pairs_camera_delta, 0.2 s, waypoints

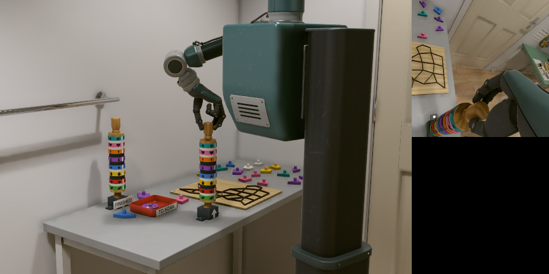R 7 -36 1616, 1 98 18, 96 -6 29, 23, tips 14 27 124, 24 64 125, 6 66 125, -10 43 56, -22 41 51. Base. Camera 557, 0 -98 -18

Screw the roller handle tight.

position x=+0 y=+0 z=+0 rotation rx=+0.4 ry=-6.4 rz=-1.2 grip=+1 thumb thumb_x=+0 thumb_y=-1 thumb_z=+0 index index_x=+0 index_y=+1 index_z=+0 middle middle_x=+0 middle_y=+1 middle_z=+0 ring ring_x=+0 ring_y=-1 ring_z=+0 little little_x=+0 little_y=+0 little_z=+0 | base forward=+0 left=+0 turn_left=+0.0
